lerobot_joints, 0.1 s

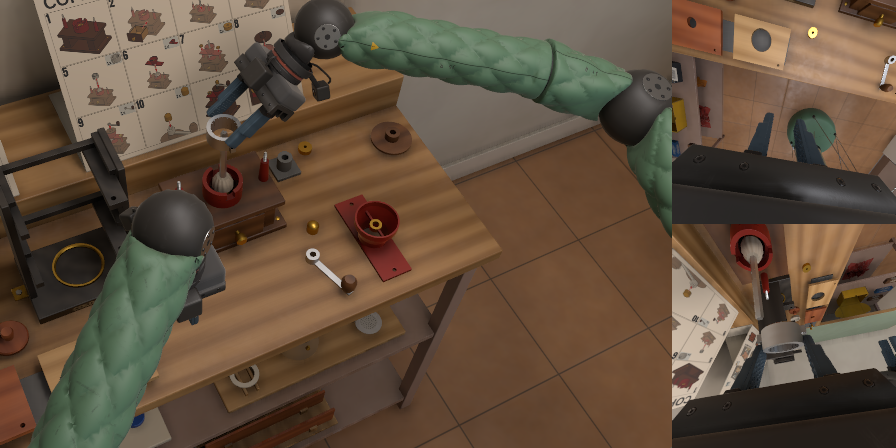R joints 98 5 -85 73 -58 57 -37, 803 353 1068, -12 73 -67, -99 -16 0, 53. L joints 133 87 -107 126 107 -110 48, 508 507 1063, 0 1 -100, 12 -99 -1, 30. Torso joints 513. Camera -17 624 2065, 49 -30 -82, -36 -93 12
{"right_j1.pos": 98.0, "right_j2.pos": 5.1, "right_j3.pos": -84.7, "right_j4.pos": 73.4, "right_j5.pos": -57.9, "right_j6.pos": 56.6, "right_j7.pos": -36.7, "right_grip.pos": 48, "left_j1.pos": 132.8, "left_j2.pos": 87.1, "left_j3.pos": -106.6, "left_j4.pos": 125.6, "left_j5.pos": 106.7, "left_j6.pos": -109.7, "left_j7.pos": 48.2, "left_grip.pos": 27, "t1.pos": 513.3}

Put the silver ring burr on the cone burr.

{"right_j1.pos": 97.1, "right_j2.pos": 5.2, "right_j3.pos": -84.9, "right_j4.pos": 71.6, "right_j5.pos": -58.1, "right_j6.pos": 56.7, "right_j7.pos": -37.7, "right_grip.pos": 39, "left_j1.pos": 132.8, "left_j2.pos": 87.1, "left_j3.pos": -106.6, "left_j4.pos": 125.6, "left_j5.pos": 106.7, "left_j6.pos": -109.7, "left_j7.pos": 48.1, "left_grip.pos": 27, "t1.pos": 513.4}
